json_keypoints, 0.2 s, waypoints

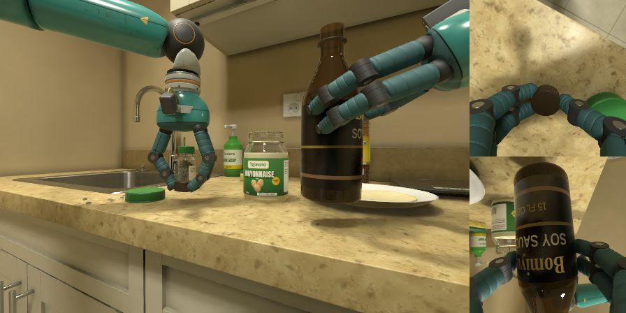R 459 59 128, 18 90 -40, -98 19 0, 56, tips 0 -38 145, 12 34 146, -12 36 146. L 469 298 39, -1 0 -100, -38 93 0, 21, tips 0 19 145, 12 -19 146, -12 -20 146. Camera 178 43 86, 88 47 -1, 47 -88 0
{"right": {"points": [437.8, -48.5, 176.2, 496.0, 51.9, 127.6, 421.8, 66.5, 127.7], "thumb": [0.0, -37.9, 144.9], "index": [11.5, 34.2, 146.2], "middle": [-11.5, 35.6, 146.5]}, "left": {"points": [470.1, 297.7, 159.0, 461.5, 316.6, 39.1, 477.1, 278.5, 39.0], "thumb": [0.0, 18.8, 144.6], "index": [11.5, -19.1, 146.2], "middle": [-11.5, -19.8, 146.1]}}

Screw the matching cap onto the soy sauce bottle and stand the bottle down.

{"right": {"points": [438.7, -49.0, 177.8, 488.5, 53.3, 128.7, 428.4, 64.3, 128.7], "thumb": [0.0, -8.0, 136.4], "index": [11.5, 10.2, 140.5], "middle": [-11.5, 10.6, 140.8]}, "left": {"points": [466.2, 254.5, 246.0, 460.3, 266.5, 126.1, 470.1, 242.5, 126.0], "thumb": [0.0, -7.2, 131.5], "index": [11.5, 3.0, 137.2], "middle": [-11.5, 0.6, 138.2]}}
